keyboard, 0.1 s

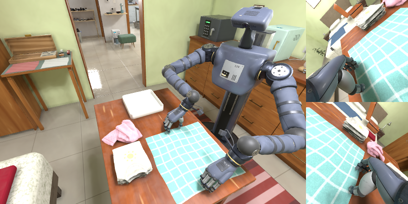R 125 655 612, 0 100 0, -93 0 -38, 56, tips 15 12 124, 21 82 125, 4 82 125, -12 83 122, -28 85 109. L 249 655 318, 0 100 0, 92 0 38, 55, tips 15 -12 124, 21 -82 125, 4 -82 125, -12 -83 122, -27 -85 109. Base. Camera 679, 0 60 80, 100 0 0

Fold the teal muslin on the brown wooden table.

L> f1 x1
